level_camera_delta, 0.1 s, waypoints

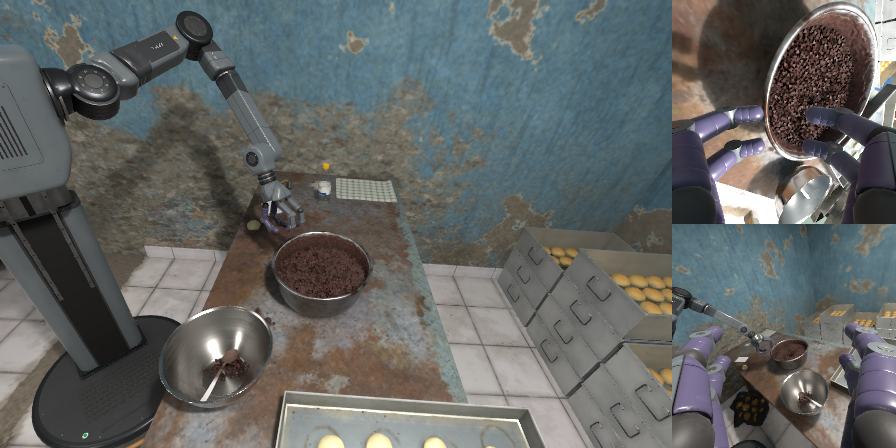R -438 242 235, 70 7 71, 68 22 -70, 151, tips 22 -87 176, 22 87 176, -22 87 176, -22 -87 176. L -114 645 863, 39 87 -31, 71 -50 -51, 46, tips 22 33 156, 22 -32 156, -22 -33 156, -22 33 156. Camera 827, 5 57 82, 100 -8 0

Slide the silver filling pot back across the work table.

R500500500500500500500 L502508501501501499500t500500500i500500500m500501500r500500500
